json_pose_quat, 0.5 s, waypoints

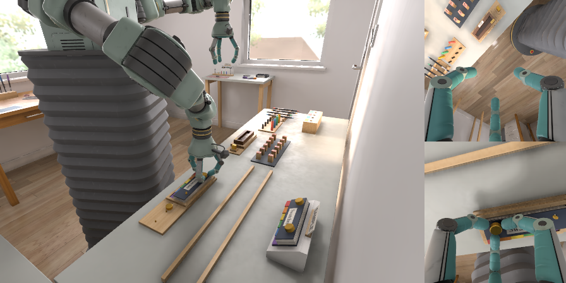R 373 -144 28, 0 0 -100, -91 -42 0, 25, tips 0 -21 132, 18 10 133, -18 10 132. L 406 282 354, 1 0 -100, -62 -78 0, 75, tips 0 46 146, 39 -23 146, -39 -23 146. Base. Camera 485 -775 460, -12 90 -43, 99 12 -3
{"right": {"position": [0.373, -0.144, 0.028], "rotation": [0.001, 0.842, -0.539, 0.001], "gripper": 0.025, "thumb": [0.000, -0.021, 0.132], "index": [0.018, 0.010, 0.133], "middle": [-0.018, 0.010, 0.132]}, "left": {"position": [0.406, 0.282, 0.354], "rotation": [0.002, -0.944, 0.330, -0.002], "gripper": 0.075, "thumb": [0.000, 0.046, 0.146], "index": [0.039, -0.023, 0.146], "middle": [-0.039, -0.023, 0.146]}, "base": [0.000, 0.000, 0.000]}

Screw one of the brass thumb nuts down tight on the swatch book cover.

{"right": {"position": [0.374, -0.144, 0.029], "rotation": [0.001, 0.998, 0.066, -0.001], "thumb": [0.000, -0.020, 0.132]}, "left": {"position": [0.405, 0.282, 0.354], "index": [0.040, -0.023, 0.146], "middle": [-0.040, -0.023, 0.146]}, "base": [0.000, 0.000, -0.001]}
